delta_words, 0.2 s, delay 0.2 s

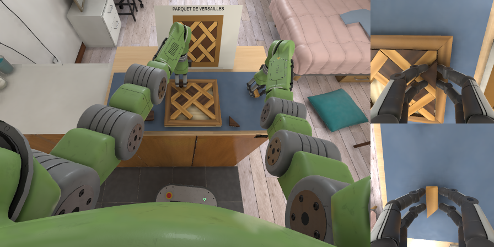R 364 718 524, 0 100 0, -98 0 -17, 26, tips 18 -20 147, 18 21 147, -18 21 146, -18 -21 147. L -21 696 565, 0 100 -8, 0 8 100, 15, tips 18 16 146, 18 -15 147, -18 -16 146, -18 15 147. Base. Head 5 64. Camera 751, 0 90 43, 100 0 0

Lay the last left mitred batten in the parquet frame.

R close 18t500503500i500496500m500495500r500506500 L left 3 up 9 near 2 tipaway 0 open 7t500505500i500494500m500493500r500506500 B500500500
